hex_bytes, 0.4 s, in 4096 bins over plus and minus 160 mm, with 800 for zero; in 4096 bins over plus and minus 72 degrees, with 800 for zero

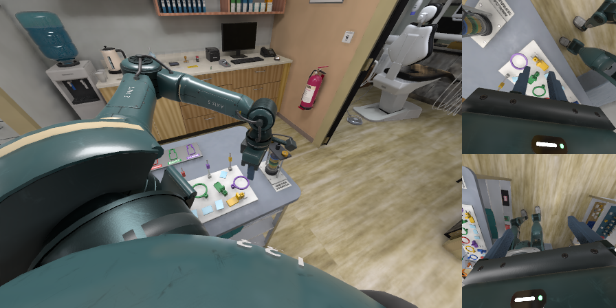R 388 187 -23, 0 100 0, 69 0 -72, 110. L 73 393 325, -1 100 0, -45 0 -89, 35. Base. Head 46 44. Camera 596, 0 69 72, 100 0 0

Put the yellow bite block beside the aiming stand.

8008008008008008000006AC84CAF57FB80549BAD7800800800800800
